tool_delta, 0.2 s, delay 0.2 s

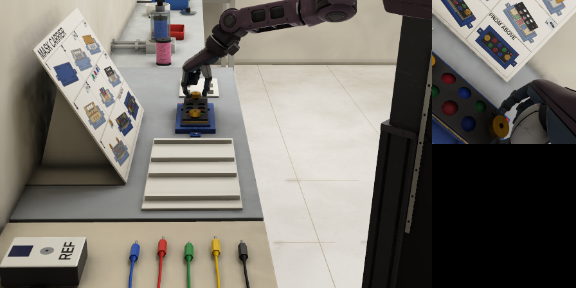R -46 473 1471, 0 100 1, -100 0 -3, 17, tips 7 19 105, 18 60 106, 6 37 59, -8 35 53, -18 34 47. Base. Camera 522, 0 38 92, 100 -1 0

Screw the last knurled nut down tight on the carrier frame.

R500500500500500500483t497515499i504485497m500500500r500500500l501500499 B500500500
